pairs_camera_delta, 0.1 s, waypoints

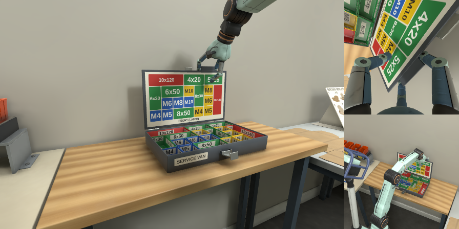R 158 -172 729, -23 68 70, -33 -73 60, 52, tips 0 -34 147, 30 17 146, -30 17 147. Base. Camera 268, 0 -97 -23

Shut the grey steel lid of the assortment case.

position x=+8 y=+2 z=-17 rotation rx=-0.8 ry=-0.3 rz=-0.4 grip=-1 thumb thumb_x=+0 thumb_y=+0 thumb_z=+0 index index_x=-1 index_y=+0 index_z=+0 middle middle_x=+0 middle_y=-1 middle_z=+0 | base forward=+1 left=+0 turn_left=+0.0
